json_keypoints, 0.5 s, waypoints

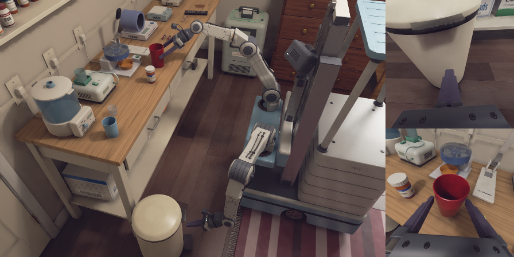R 910 -62 837, 75 34 -56, 41 -91 0, 80. L 555 581 251, 81 9 -58, 11 -99 0, 0. Camera 310 1241 1668, 22 -67 -71, -96 -30 -1
{"right": {"points": [819.3, -102.7, 904.3, 889.3, -16.4, 837.0, 930.2, -107.2, 836.8]}, "left": {"points": [457.1, 570.2, 319.9, 555.6, 570.9, 250.6, 553.4, 590.8, 250.6]}}

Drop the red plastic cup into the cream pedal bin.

{"right": {"points": [841.4, -93.7, 887.9, 911.6, -7.3, 821.0, 952.5, -98.2, 820.8]}, "left": {"points": [457.1, 570.3, 318.9, 555.7, 571.0, 249.7, 553.5, 590.9, 249.6]}}
